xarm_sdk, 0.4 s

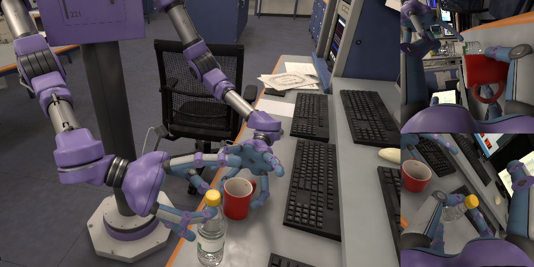R 834 121 196, 41 84 -36, 90 -44 0, 20, tips 0 -20 177, 117 0 176, -1 19 178, -120 0 176. L 725 258 89, 63 -75 -17, -62 -36 -70, 186, tips 0 66 177, 89 0 179, 0 -140 161, -64 0 179. Camera 1196 -50 621, -78 32 -54, 38 93 0
right.set_servo_cartesian([834.3, 120.9, 196.4, 179.7, -69.0, 64.5])
right.set_gripper_position(87)
right.move_thumb(0.0, -20.3, 177.5)
right.move_index(116.9, 0.0, 176.1)
right.move_middle(-1.5, 19.2, 178.1)
right.move_ring(-120.2, 0.0, 175.5)
left.set_servo_cartesian([725.2, 257.7, 88.9, -103.9, -44.1, -130.2])
left.set_gripper_position(810)
left.move_thumb(0.0, 65.9, 177.3)
left.move_index(89.3, -0.1, 178.9)
left.move_middle(-0.1, -139.8, 161.0)
left.move_ring(-64.1, 0.5, 179.0)

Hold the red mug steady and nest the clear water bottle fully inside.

right.set_servo_cartesian([832.2, 124.0, 259.2, 179.6, -68.0, 66.4])
right.set_gripper_position(22)
right.move_thumb(0.0, 1.2, 164.1)
right.move_index(115.1, 0.0, 177.0)
right.move_middle(1.7, -13.8, 155.1)
right.move_ring(-116.1, 0.0, 176.7)
left.set_servo_cartesian([725.1, 257.8, 88.9, -103.9, -44.1, -130.2])
left.set_gripper_position(796)
left.move_thumb(0.0, 62.8, 176.8)
left.move_index(89.6, -0.1, 178.9)
left.move_middle(-0.1, -139.5, 161.3)
left.move_ring(-61.8, 4.1, 178.8)
